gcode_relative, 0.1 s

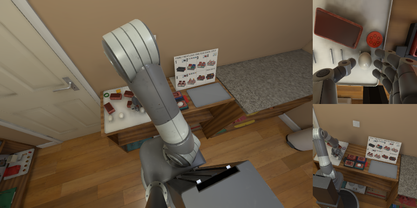R 461 90 46, 0 0 -100, -6 -100 0, 44, tips 0 -35 175, 30 32 178, 0 33 178, -30 32 178. Base. Camera 6 133 789, 51 -19 -84, -34 -94 0

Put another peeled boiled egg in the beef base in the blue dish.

G91 G1 X0.0 Y0.1 Z-1.0 A0.0 B0.0 C0.0 S43.8
